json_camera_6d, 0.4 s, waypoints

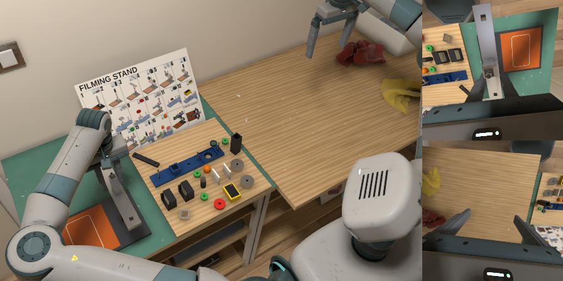R 385 -308 1283, -2 65 76, -90 33 -30, 128. L -296 125 1147, -2 64 76, -86 39 -35, 40. Camera 1123, 2 -64 -76
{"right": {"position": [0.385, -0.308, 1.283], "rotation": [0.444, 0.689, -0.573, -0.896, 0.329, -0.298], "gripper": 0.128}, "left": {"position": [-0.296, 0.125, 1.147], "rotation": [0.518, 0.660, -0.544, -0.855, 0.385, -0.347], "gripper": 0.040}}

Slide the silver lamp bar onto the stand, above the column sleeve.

{"right": {"position": [0.385, -0.309, 1.283], "rotation": [0.445, 0.689, -0.572, -0.895, 0.331, -0.299], "gripper": 0.128}, "left": {"position": [-0.296, 0.155, 1.181], "rotation": [0.518, 0.655, -0.550, -0.855, 0.386, -0.346], "gripper": 0.000}}
